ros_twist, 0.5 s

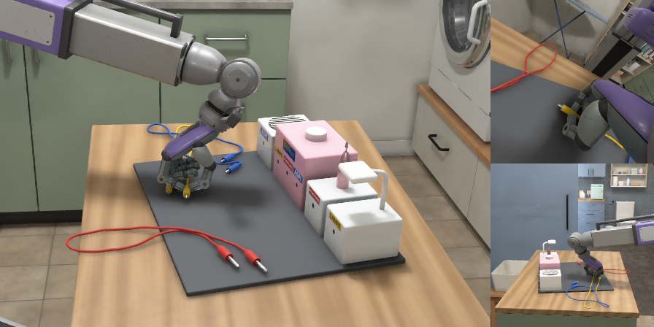R 576 -229 13, 9 -18 -98, -99 7 -11, 0, tips 18 37 104, 19 57 103, 7 33 80, -8 29 72, -17 30 63. Base. Camera 541 -1441 675, 10 89 -44, 99 -9 4

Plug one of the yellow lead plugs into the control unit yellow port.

twist: {linear: {x: 0.033, y: 0.015, z: 0.058}, angular: {x: 0.02, y: -0.17, z: 0.66}}
gripper: {position: 0.000}
thumb: {thumb_x: 0.000, thumb_y: 0.000, thumb_z: 0.000}
index: {index_x: 0.000, index_y: 0.000, index_z: 0.000}
middle: {middle_x: 0.000, middle_y: -0.003, middle_z: -0.010}
ring: {ring_x: 0.001, ring_y: -0.003, ring_z: -0.011}
little: {little_x: 0.001, little_y: 0.000, little_z: -0.006}
cmd_vel: {linear: {x: 0.000, y: 0.000}, angular: {z: 0.000}}
